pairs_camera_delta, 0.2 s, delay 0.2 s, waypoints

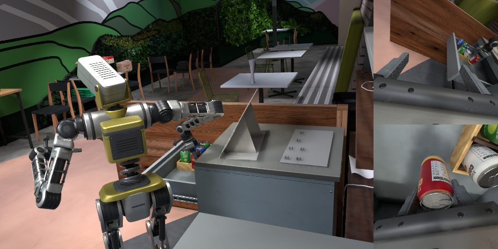R 60 199 2028, 40 87 30, -5 -30 95, 65. L -617 147 1794, 49 1 87, 85 -20 -48, 110. Base. Camera 950, -10 -95 -31

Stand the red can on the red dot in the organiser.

R: position x=-67 y=-76 z=+28 rotation rx=+0.1 ry=+0.6 rz=+0.4 grip=-10 | L: position x=+0 y=+0 z=+0 | base forward=+0 left=+0 turn_left=+0.0
